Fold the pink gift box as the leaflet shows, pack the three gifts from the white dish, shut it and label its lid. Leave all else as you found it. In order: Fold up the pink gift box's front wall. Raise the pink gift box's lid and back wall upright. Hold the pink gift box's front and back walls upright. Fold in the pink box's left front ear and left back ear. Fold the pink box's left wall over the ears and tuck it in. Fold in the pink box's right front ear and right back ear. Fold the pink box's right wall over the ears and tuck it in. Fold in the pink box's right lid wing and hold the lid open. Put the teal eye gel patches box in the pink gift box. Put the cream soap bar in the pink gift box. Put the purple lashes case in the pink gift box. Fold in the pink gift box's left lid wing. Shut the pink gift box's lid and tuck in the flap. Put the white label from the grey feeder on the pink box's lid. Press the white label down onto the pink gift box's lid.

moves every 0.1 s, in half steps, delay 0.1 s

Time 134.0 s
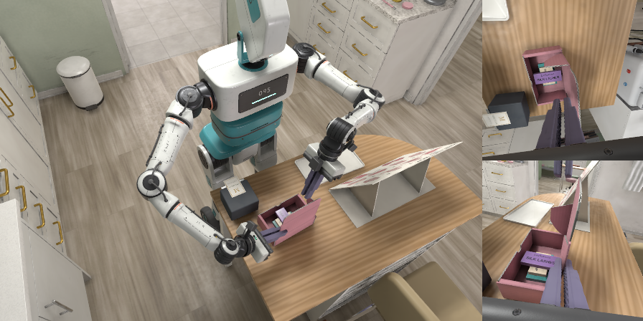C554 R540770371573550547555499416006e434715382 L556735387475593474552490415018e614701462

L533488417488504524527
L528520426489502518500
L516540449493500509500
L504544473
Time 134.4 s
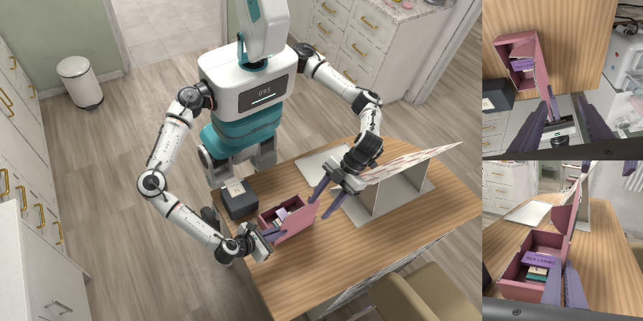C554 R540770372573550548555500416006e434715382 L563734371459585468552493415056e612703460

L490528500
L482508523
L481502532
L481508532
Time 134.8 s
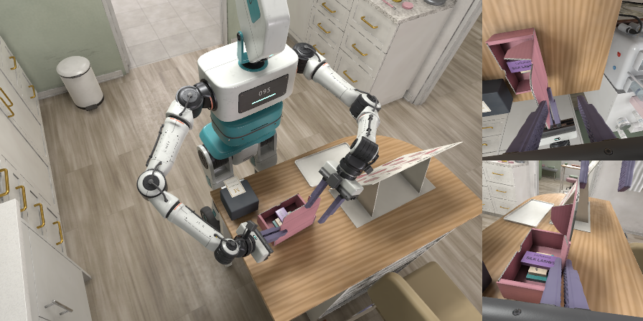C554 R540770372573549548555499417006e434715382 L560739372459585467552492415055e612707461

L481516532
L483526529
L484536525
L486544523
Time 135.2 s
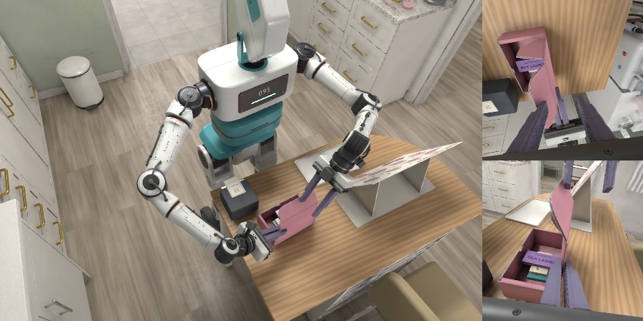C554 R540770372572550548556498417006e434715382 L557741379459585466552491415055e615710464

L486548523
L486550523
L492544514
L496536503e501510506
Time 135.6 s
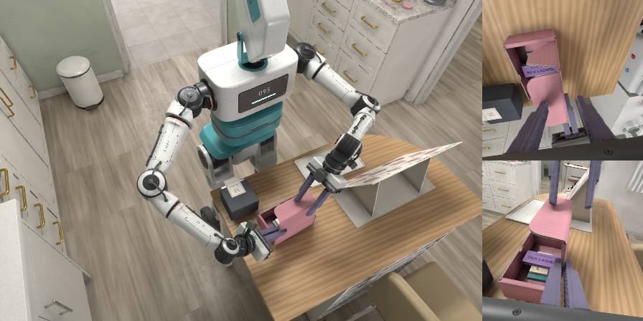C554 R540770372572550548556498417006e434715382 L554750383459585466552491415055e616715468

L502532498
L504526497502500500487
L497520507
R502500498502504502518 L492516515
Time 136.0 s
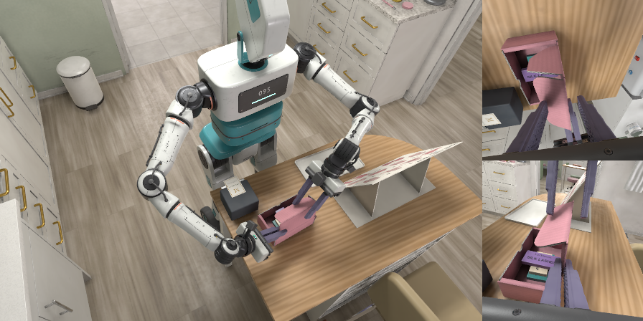C554 R540770372572550548556499417006e434715382 L554755383459585467552492415056e617717469

R502500498502506502500 L495508509
R500500500500508500538 L500502500
R497500505
R494500511500502500536
